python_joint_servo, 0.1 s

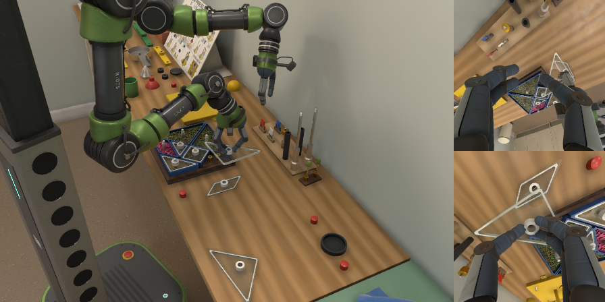R joints -7 -16 116 -29 -74 -131, 401 -232 920, -3 1 -100, -76 65 3, 13, tips 0 -14 145, 12 16 147, -12 15 147. L joints -40 54 39 37 -104 76, 541 -241 1059, 3 2 -100, -86 -51 -3, 32, tips 0 25 146, 12 -24 147, -12 -24 146. Torso joints 758. Base. Camera -346 -1024 1774, 53 57 -62, 73 -68 0
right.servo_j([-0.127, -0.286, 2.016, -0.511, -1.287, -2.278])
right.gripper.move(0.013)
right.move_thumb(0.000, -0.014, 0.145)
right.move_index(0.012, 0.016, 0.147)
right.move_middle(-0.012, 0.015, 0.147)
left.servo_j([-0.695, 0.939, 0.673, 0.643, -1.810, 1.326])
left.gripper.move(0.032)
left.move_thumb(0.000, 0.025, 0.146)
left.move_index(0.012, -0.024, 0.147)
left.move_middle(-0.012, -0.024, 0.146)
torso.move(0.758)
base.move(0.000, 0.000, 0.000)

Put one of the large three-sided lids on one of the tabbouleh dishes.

right.servo_j([-0.343, -0.256, 1.997, -0.492, -1.291, -2.291])
right.gripper.move(0.000)
right.move_thumb(0.000, -0.002, 0.140)
right.move_index(0.012, 0.007, 0.144)
right.move_middle(-0.012, 0.004, 0.143)
left.servo_j([-0.695, 0.938, 0.675, 0.643, -1.811, 1.326])
left.move_index(0.012, -0.025, 0.146)
